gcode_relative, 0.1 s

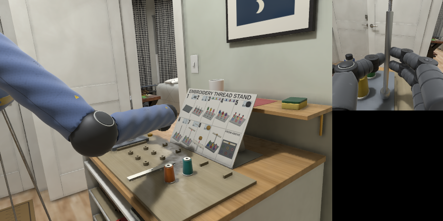R 686 98 145, -23 97 1, 97 23 0, 5, tips 0 -15 176, 15 12 178, -15 13 177. Camera 344 -1099 422, 40 89 -21, 90 -42 -8

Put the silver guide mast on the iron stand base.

G91 G1 X0.4 Y0.0 Z-2.7 A0.0 B0.0 C0.0 S0.0
